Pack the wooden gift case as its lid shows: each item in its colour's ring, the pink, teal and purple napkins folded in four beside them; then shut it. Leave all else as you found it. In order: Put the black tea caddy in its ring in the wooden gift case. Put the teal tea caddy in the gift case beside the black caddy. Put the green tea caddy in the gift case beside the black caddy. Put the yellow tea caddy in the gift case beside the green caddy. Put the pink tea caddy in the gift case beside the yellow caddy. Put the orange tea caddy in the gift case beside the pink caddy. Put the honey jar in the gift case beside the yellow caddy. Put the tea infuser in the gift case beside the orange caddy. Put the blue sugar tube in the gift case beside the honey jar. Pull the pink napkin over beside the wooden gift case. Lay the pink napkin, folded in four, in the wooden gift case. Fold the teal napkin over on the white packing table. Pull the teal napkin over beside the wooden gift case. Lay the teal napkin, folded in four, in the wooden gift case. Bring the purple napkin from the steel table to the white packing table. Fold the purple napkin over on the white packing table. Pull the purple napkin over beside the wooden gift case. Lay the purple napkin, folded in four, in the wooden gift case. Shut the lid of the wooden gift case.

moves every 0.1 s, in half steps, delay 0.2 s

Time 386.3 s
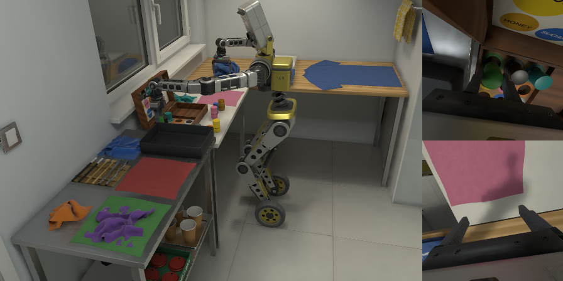C529 R506707884500600500403500526110e572661912 L412718716499600500526500597041e483665702

L494500501503500514500
L496500501503500512500
L498498500504500509500
hold
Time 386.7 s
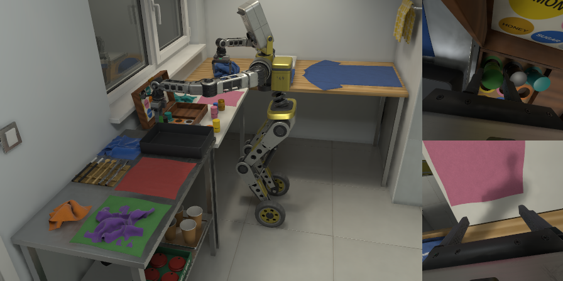C529 R506707884500600500403500526110e572661912 L411718716490599503526500597041e486666696

hold
hold
L498502500
L496506499e497494505
L496510499
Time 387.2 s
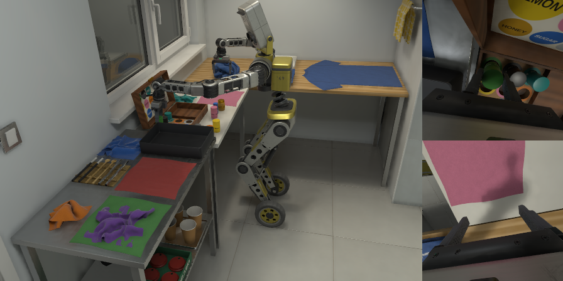C529 R506707884500600500403500526110e572661912 L411718716488599504526499597041e487666695

L498510500
L500510500
L500508500
L500510500
